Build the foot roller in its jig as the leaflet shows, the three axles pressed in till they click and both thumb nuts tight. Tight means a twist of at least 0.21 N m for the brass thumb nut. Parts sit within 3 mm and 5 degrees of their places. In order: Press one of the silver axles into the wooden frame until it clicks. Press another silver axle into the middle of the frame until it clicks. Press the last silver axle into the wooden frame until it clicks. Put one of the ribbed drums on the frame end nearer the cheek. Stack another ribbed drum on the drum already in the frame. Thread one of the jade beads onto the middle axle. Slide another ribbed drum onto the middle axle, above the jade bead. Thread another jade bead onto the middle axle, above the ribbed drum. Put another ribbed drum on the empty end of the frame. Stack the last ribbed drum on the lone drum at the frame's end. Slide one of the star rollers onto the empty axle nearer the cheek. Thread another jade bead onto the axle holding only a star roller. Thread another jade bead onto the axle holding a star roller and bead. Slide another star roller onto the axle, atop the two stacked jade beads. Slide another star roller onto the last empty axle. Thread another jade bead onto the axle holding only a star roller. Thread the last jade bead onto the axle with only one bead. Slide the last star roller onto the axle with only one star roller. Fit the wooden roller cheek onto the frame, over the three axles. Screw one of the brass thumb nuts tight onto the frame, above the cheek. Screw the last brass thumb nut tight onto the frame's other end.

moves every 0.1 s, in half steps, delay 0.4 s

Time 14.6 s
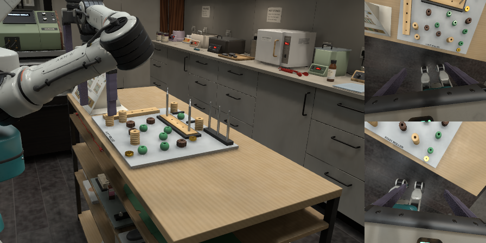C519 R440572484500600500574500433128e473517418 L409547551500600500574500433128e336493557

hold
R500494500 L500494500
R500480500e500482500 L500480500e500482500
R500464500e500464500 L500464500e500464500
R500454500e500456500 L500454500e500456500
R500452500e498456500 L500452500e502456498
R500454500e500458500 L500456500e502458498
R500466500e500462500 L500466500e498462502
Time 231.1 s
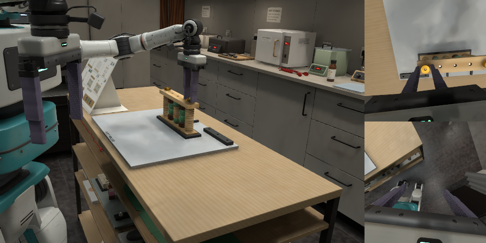C519 R441557404500600500482500402128e403503341 L509584562500600500440500580037e441539586

L500500500500390500500
L500500500500390500500
L500500500500392500500
L500498500500400500463
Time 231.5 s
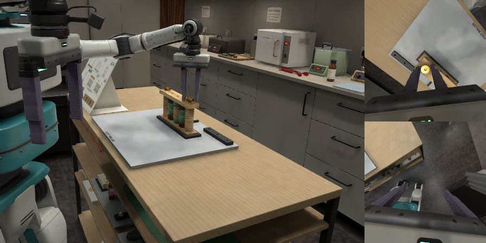C519 R441557404500600500482500402128e403503340 L509584562500600500400500501037e441539586

L500498500500434500500e502496500
L500500500498478502500
L500500500498538500500
L500502500500586500500
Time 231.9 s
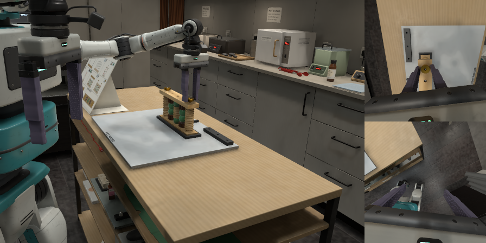C519 R441557404500600500482500402128e403503340 L509584562501600500430501428037e441539585

L500502500500606500500
L500502500500610500500
L500502500500610500500
L500502500500610498500
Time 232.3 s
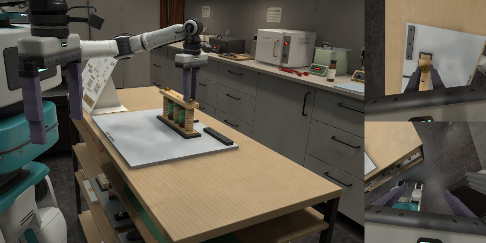C519 R441557404500600500482500402128e403503341 L509584562500600500423500436029e441539585

L500502500500610498500
L500502500500610500500
L500502500500610500500e498492502
L500502500500610500500
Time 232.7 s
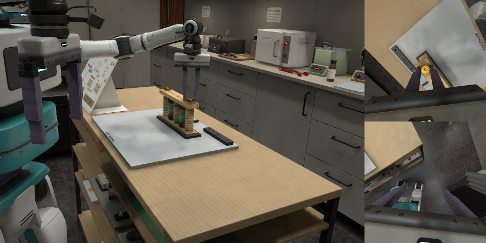C519 R441557404500600500482500402128e403503341 L509584562500600500401500514029e442539585

L500502500500610500500
L500502500500610500500
L500502500500610500500
L500502500500610500500
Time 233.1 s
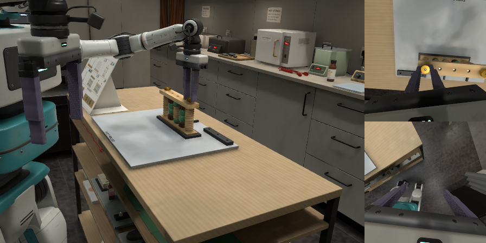C519 R441557404500600500482500402128e403503341 L509584562500600500444500583029e441538586

L500502500500610500500
L500502500500610500500
L500502500500610500500
L500502500498610500500
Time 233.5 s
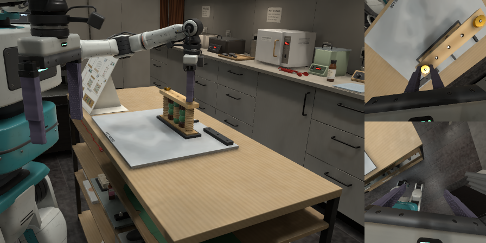C519 R441557404500600500482500402128e403503341 L509584562500600500523500597029e441538586

L500502500498610500500
L500502500500610500500
L500502500500610500500
L500502500500610500500e498494502
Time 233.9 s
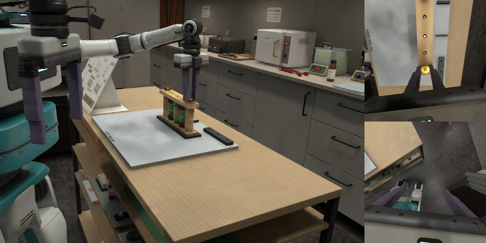C519 R441557404500600500482500402128e403503341 L509584562500600500588500548029e441538586

L500502500500610500500
L500502500500610500500
L500502500500610500500
L500502500500610500500
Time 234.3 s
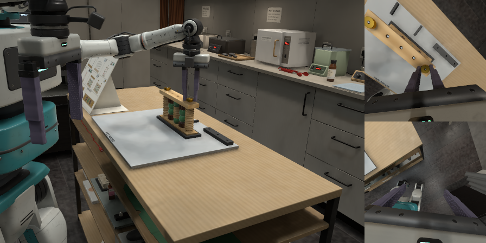C519 R441557404500600500482500402128e403503341 L509584562500600500595500468029e441538586

L500502500500610500500
L500502500500602500500
L500502500500564500500
hold
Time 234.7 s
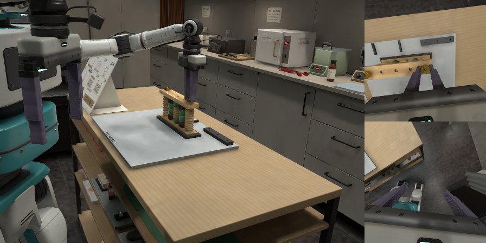C519 R441557404500600500482500402128e403503341 L509584562500600500540500408029e441537586

hold
L500500500500500500500
hold
L500500500500498500510
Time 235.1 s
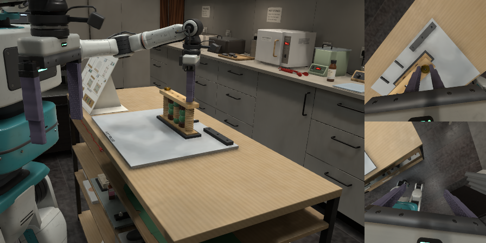C519 R441557404500600500482500402128e403503341 L509584562500600500481500402029e441537586

L500500500500496500508
L500502500500486500500
L500502500500448500500
L500500500500410500500
L500498500500394500500e498494502
L500500500500392500500
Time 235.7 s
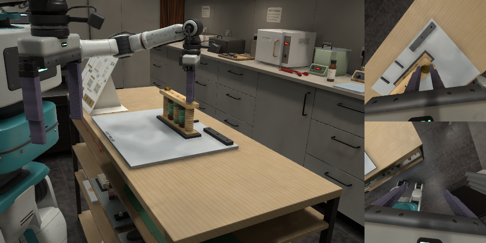C519 R441557404500600500482500402128e403503341 L509584562500600500482500402029e441537586

L500500500500392500500
L500502500500392500500
L500500500500392500500
L500500500500392500500
